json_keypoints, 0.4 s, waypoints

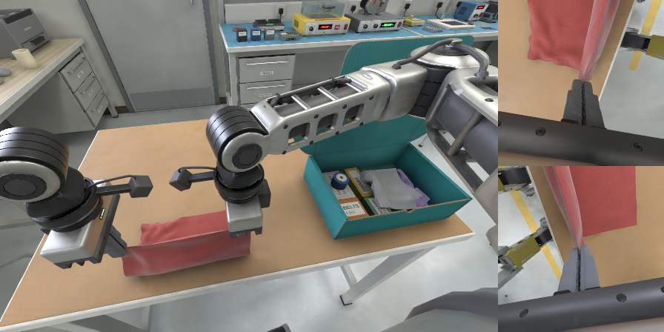R 305 -68 101, -1 0 -100, 99 -12 -1, 2. L 331 150 101, 0 0 -100, -99 12 0, 2. Base. Head -17 46. Camera 117 -24 465, 67 -21 -72, -30 -96 0
{"right": {"points": [306.4, -68.0, 220.9, 294.3, -66.7, 101.0, 316.3, -69.4, 100.8]}, "left": {"points": [331.1, 149.3, 220.7, 320.5, 151.2, 100.6, 342.2, 148.5, 100.7]}, "base": [0.0, 0.0, 0.000], "head": [-0.300, 0.801]}

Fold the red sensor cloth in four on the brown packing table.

{"right": {"points": [338.1, -71.9, 192.4, 324.9, -70.5, 72.5, 349.5, -73.4, 72.3]}, "left": {"points": [362.7, 145.6, 192.0, 353.6, 147.1, 72.0, 373.4, 144.7, 72.1]}, "base": [-0.1, 0.0, 0.000]}
